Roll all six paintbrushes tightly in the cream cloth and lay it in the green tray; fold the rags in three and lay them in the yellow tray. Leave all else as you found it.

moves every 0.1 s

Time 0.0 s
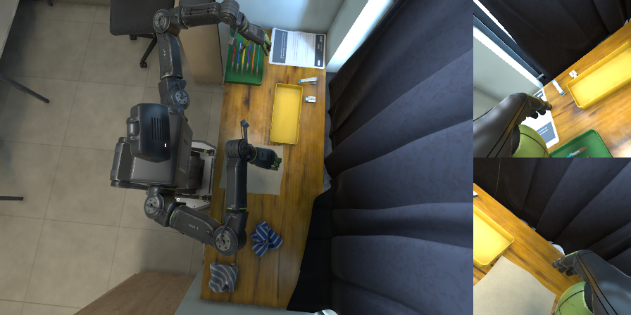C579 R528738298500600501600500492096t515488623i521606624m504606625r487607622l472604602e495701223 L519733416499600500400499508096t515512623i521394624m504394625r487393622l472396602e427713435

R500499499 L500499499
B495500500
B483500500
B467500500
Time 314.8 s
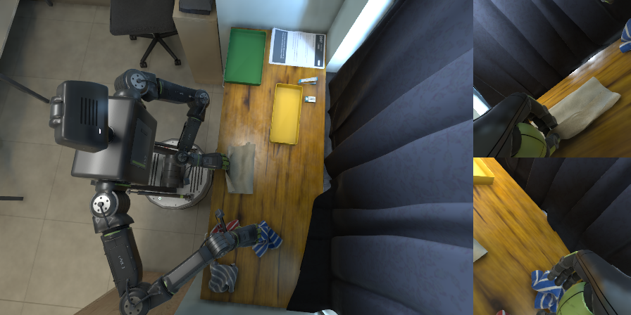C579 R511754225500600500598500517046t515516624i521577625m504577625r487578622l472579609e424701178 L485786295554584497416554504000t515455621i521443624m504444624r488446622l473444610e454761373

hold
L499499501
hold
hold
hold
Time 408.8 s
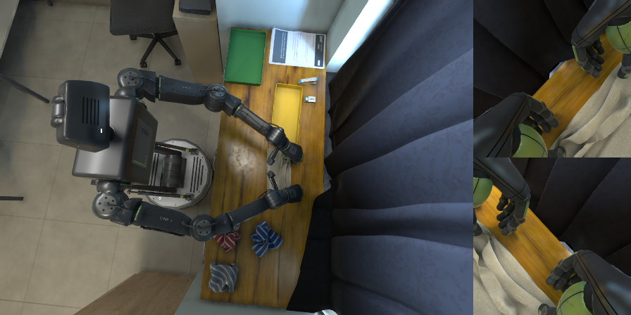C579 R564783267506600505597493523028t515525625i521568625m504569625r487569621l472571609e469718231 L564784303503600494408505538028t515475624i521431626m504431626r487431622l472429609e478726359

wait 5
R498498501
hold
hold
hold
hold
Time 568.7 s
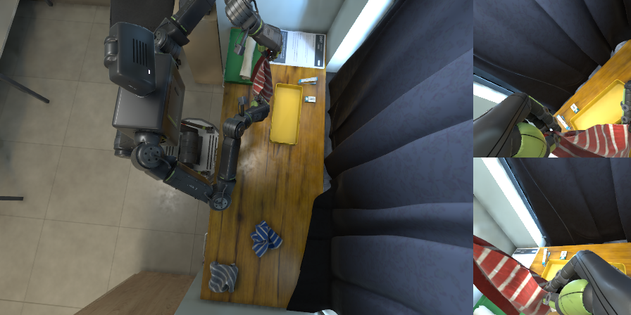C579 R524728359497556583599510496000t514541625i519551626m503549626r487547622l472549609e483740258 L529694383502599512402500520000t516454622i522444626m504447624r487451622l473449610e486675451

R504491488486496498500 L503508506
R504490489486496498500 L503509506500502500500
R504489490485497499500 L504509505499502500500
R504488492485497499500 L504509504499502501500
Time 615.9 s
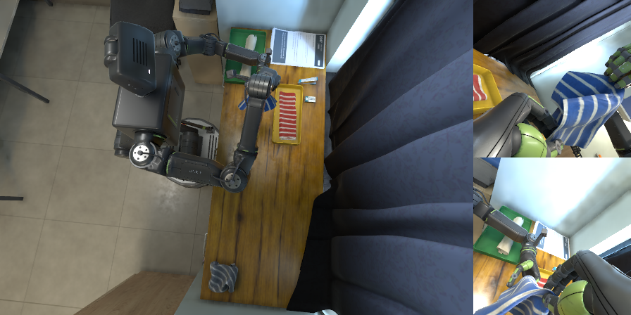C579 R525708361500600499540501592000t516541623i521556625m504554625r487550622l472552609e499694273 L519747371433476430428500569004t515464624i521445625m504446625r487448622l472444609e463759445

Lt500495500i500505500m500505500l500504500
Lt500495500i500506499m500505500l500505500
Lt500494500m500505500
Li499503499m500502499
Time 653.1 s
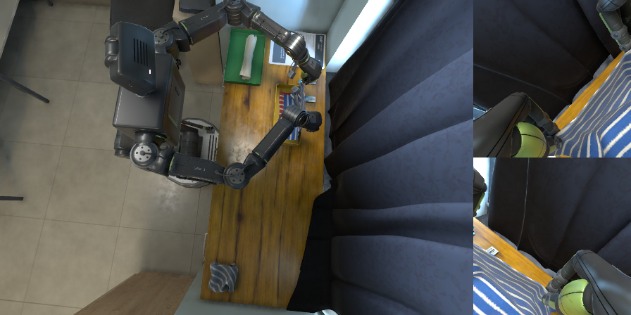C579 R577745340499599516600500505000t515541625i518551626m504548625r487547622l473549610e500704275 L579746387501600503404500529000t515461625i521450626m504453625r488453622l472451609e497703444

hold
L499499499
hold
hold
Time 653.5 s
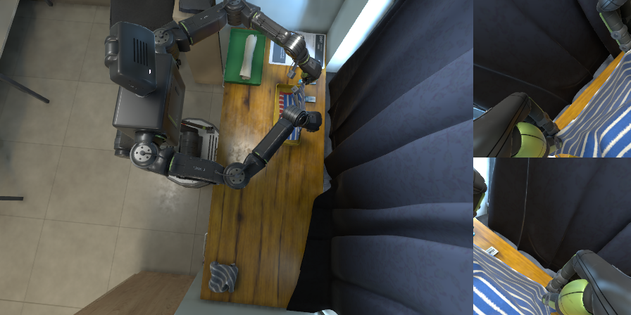C579 R577745340499599516600500505000t515541625i518551626m504548625r487547622l473549610e500704275 L579747387501600503404500529000t515461625i521450626m504453625r488453622l472451609e497703443

hold
hold
hold
hold
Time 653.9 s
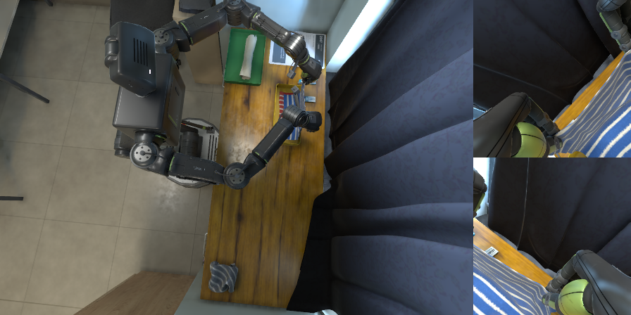C579 R577745340499599516600500505000t515541625i518551626m504548625r487547622l473549610e500704275 L579747387501600503404500529000t515461625i521450626m504453625r488453622l472451609e497703443

hold
hold
hold
hold
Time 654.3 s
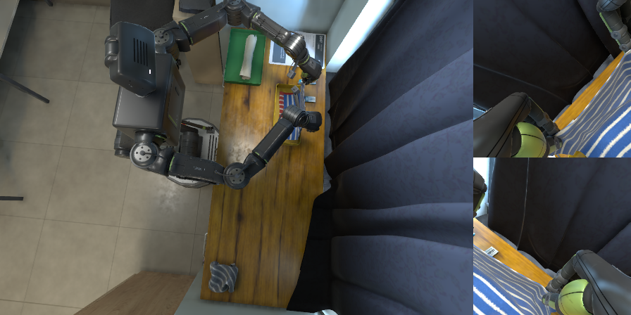C579 R577745340499599516600500505000t515541625i518551626m504548625r487547622l473549610e500704275 L579747387501600503404500529000t515461625i521450626m504453625r488453622l472451609e497703443

hold
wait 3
R498501499 L498500499
R498503499 L498503499
R497505499 L497506499
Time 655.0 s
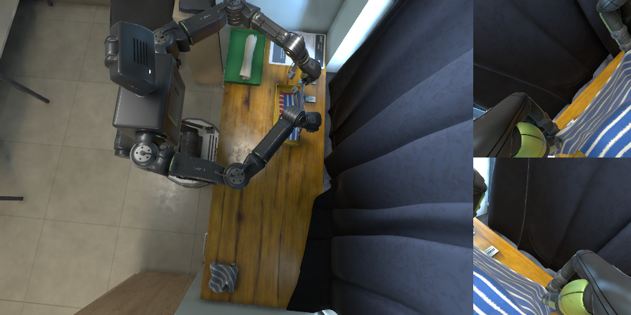C579 R577746340499599516600500505000t515541625i518551626m504548625r487547622l473549610e500704275 L579748387501600503404500529000t515461625i521450626m504453625r488453622l472451609e497704444

R496506499 L496507500
R493508499499500500500 L492508500
R489508500 L489508500
R486507500 L487507500
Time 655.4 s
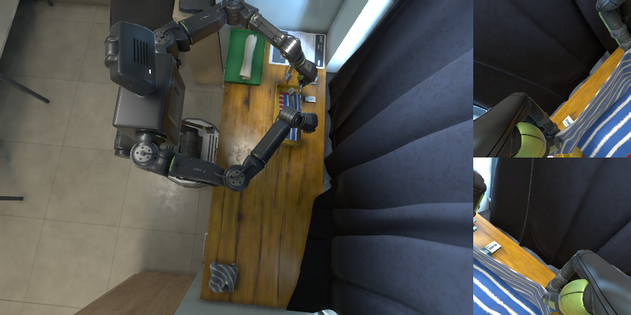C579 R575749340499599515600500505000t515541625i518551626m504548625r487547622l473549610e499706273 L576751387501600503404500529000t515461625i521450626m504453625r488453622l472451609e496705446

R486505500 L487505500
R486505500 L486505500
R486505500 L486505500
R486506500 L486506500
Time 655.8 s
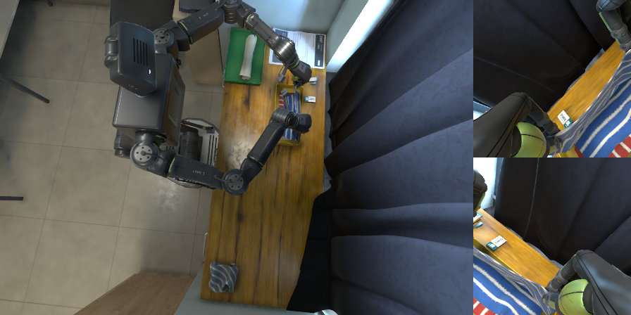C579 R568752341500599515600500505000t515541625i518551626m504548625r487547622l473549610e498707270 L570754388501600503404500529000t515461625i521450626m504453625r488453622l472451609e493707449

R487507500 L487506500
R488508500 L488507500
R489508500 L489508500
R489509500 L489509500
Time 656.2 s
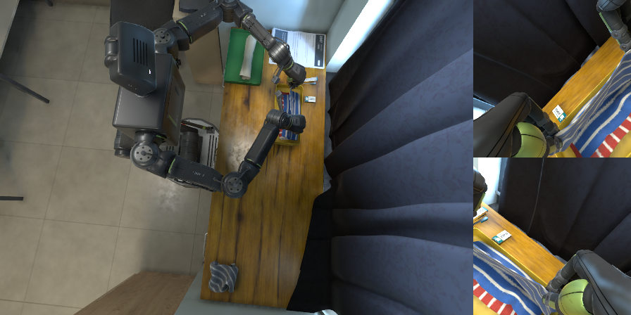C579 R564756341499599515600500505000t515541625i518551626m504548625r487547622l473549610e497709268 L565758388501600503404500529000t515461625i521450626m504453625r488453622l472451609e491709452

R489509499 L489509500
R488509500 L488509500
R488509500 L488508500
R489509500 L489508500
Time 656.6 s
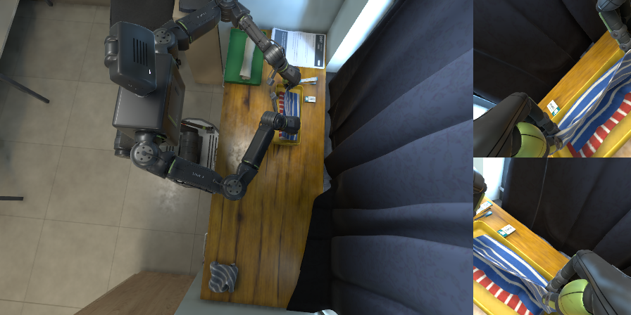C579 R559761341499599515600500505000t515541625i518551626m504548625r487547622l473549610e496712266 L560762388501600503404500529000t515461625i521450626m504453625r488453622l472451609e489710454

R489509500 L490509500e496502504
R489509500 L489509500e496502504
R489509500 L488509500e496502504
R489509500 L489509500
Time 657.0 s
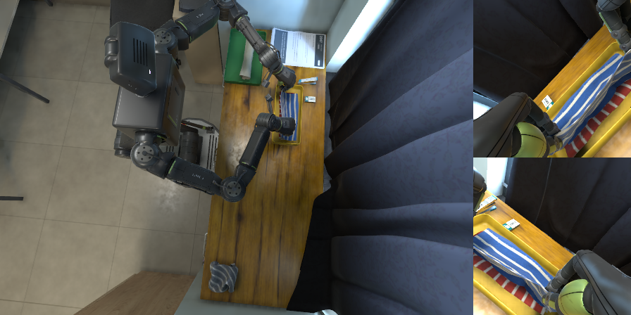C579 R555765342499599515600500505000t515541625i518551626m504548625r487547622l473549610e496714264 L556766389501600503404500529000t515461625i521450626m504453625r488453622l472451609e486711456

R490509500 L490509500
R493509499 L493509500
R497509499 L497508499
R499507499 L499506499
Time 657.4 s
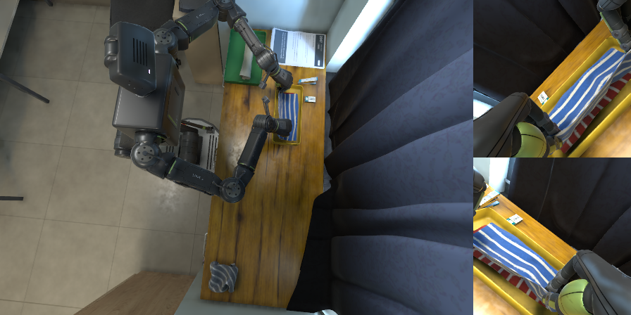C579 R553769342499599515600500505000t515541625i518551626m504548625r487547622l473549610e495717263 L554771389501600503404500529000t515461625i521450626m504453625r488453622l472451609e485713457

R500504499 L499504499501500499500
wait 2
L499499499
R499499500
hold
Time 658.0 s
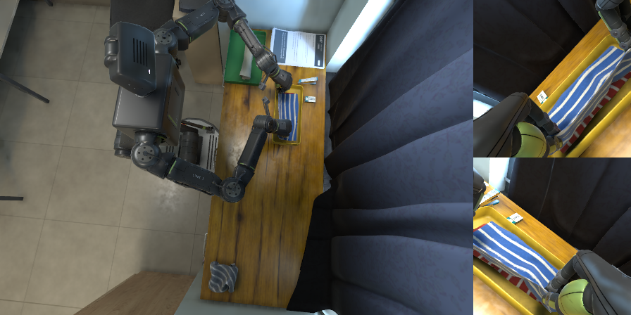C579 R553770342499599515600500505000t515541625i518551626m504548625r487547622l473549610e495717264 L554772389501600504404500529000t515461625i521450626m504453625r488453622l472451609e485714457

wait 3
R499499499
R500500499 L501499499500500501500
R503501498501500501500 L503500499
R505501498501500502500 L506501499500500501500
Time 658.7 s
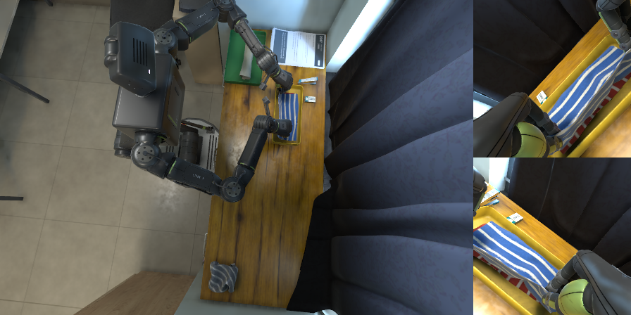C579 R553771342499599515600501505000t515541625i518551626m504548625r487547622l473549610e495717264 L555772389500600504404499529000t515461625i521450626m504453625r488453622l472451609e486714456

R507502499501501502500 L507502499500500502500
R509503499500500502500 L509502499500500503500
R511504498500500503500 L511502499500500503500
R512504498501500503500 L512503499500500503500
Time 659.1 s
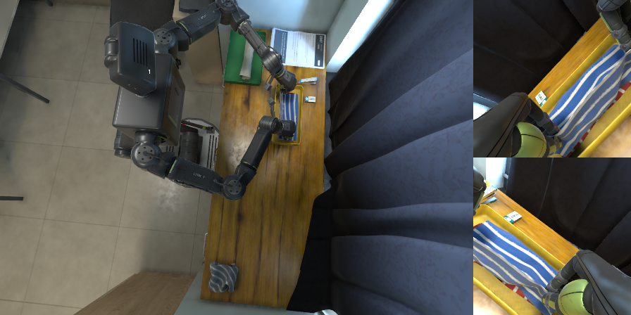C579 R557772341495599516600504505000t515541625i518551626m504548625r487547622l473549610e496718266 L558773389497600504404496529000t515461625i521450626m504453625r488453622l472451609e488714453

R512504498501500503500 L512503498500500503500
R512505498500500504500 L512504498500500504500
R512506498500501505500 L512505499501500505500
R511506499501501505500 L511505499501500505500
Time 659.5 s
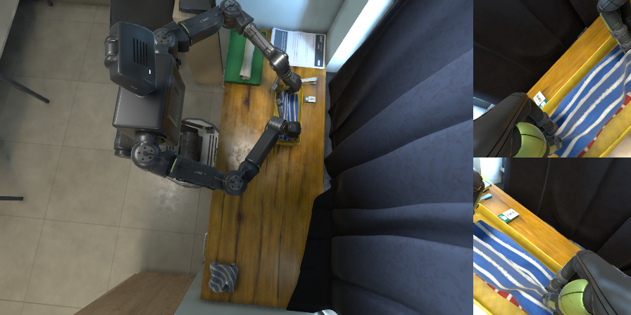C579 R562775341490598516599510505000t515541625i518551626m504548625r487547622l473549610e497718271 L563776388491600503405490529000t515461625i521450626m504453625r488453622l472451609e492715449

R511507498501500505500 L510505498500500505500
R511507498500500505500 L510506498500500505500
R511506498500500505500 L510506499501500506500
R509505499501500505500 L509505499501500505500
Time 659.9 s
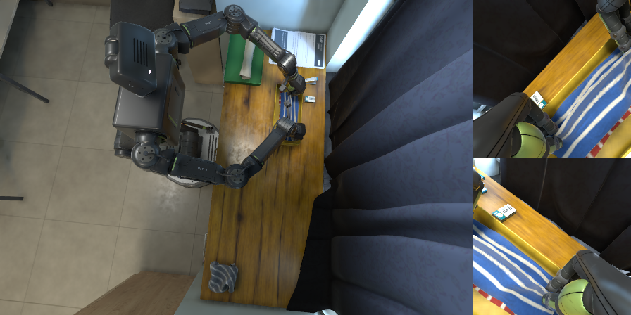C579 R568779340481597517598519505000t515541625i518551626m504548625r487547622l473549610e498719277 L569779388482598504406481529000t515461625i521450626m504453625r488453622l472451609e496716442

R507504499501500504500 L508503498500500504500e509499485
R505503499500500503500 L505503498
R503501499 L503501499501500501500
hold
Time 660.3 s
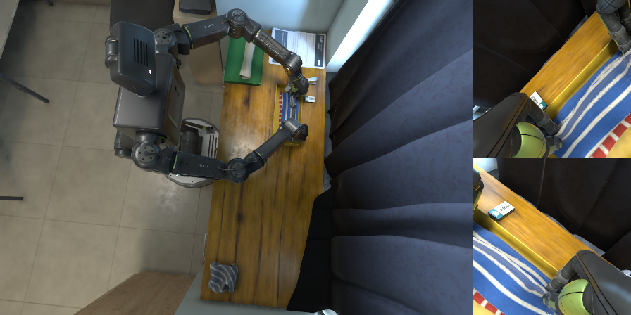C579 R571780340476595518597524505000t515541625i518552626m504548625r487547622l473549610e499720282 L572781388477597505407477530000t515461625i521450626m504453625r488453622l472451609e499716438

R500499499500500500500
L499498500500500500500
L499499500
hold
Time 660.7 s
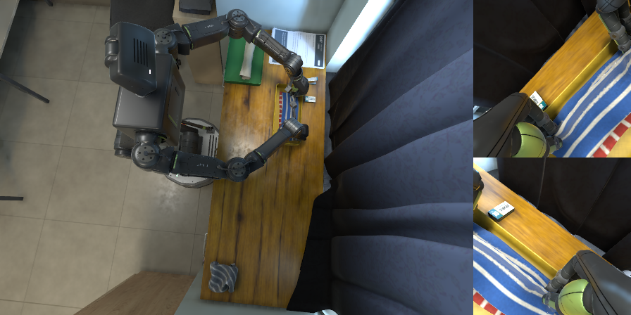C579 R571781340476595518597524505000t515541625i518552626m504548625r487547622l473549610e499720283 L572781388477597505407477530000t515461625i521450626m504453625r488453622l472451609e499716438

hold
hold
hold
L499498499
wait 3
Rt502521491i501486495m501496498r500501500l499501500 Lt503478491i499512495m500504497r499499500l500499500
R499498499t501510495i502494497m500502499r500505500l499505500 Lt502488496i500503499m500498499r499495500l500496501
Rt500499498i503502499m500507500r500509500l500508500 Lt501499499i501494501m500492500r500494499l500493500
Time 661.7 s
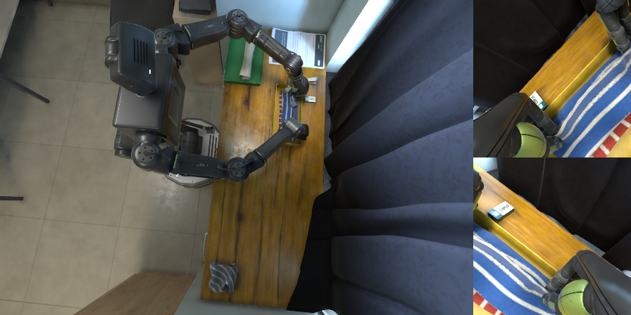C579 R571780340476595518597524505000t516541625i520553626m504549624r487550622l472552609e499720283 L572781388477597505407477530000t515461625i521449626m504451625r487450622l472448609e499716438

Rt500496500i502507501m500508501r500510500l500507500 Lt500502499i501494500m500491500r500493500l501494500
Rt499495500i501504499m500508501r500506500l500505500 Lt501502499i500492500m500492500r500494500l500495500
Rm500504500l500503500 Li500493498m500496500l500496500
Rt500499500i500500499m500501500 Li500498499m500499500
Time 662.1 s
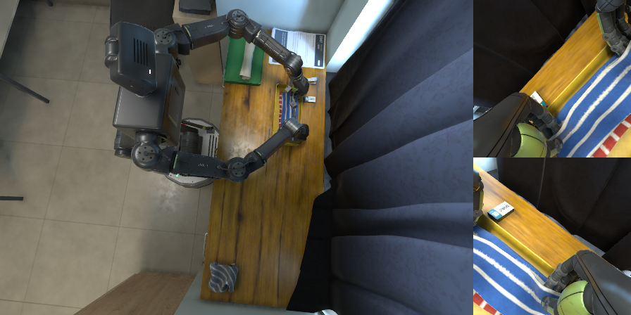C579 R571780340476595517597524505006t515536624i521557625m504557625r487557622l472559609e499719283 L572781388477597505407477529006t515463624i521442625m504443625r487443622l473442609e499716438

Rt500498500i500501500m500501500r500502500l500503500 Lt500502500i500499500m500499500r500498500l500497500
Ri500501500 Lt500502500r500498500l500497500
R499498499 L500498499t500502500m500498500r500498500
Rt500497500i500503500m500503500r500503500l500503500 Lt500503500i500498500m500497500r500497500l500497500
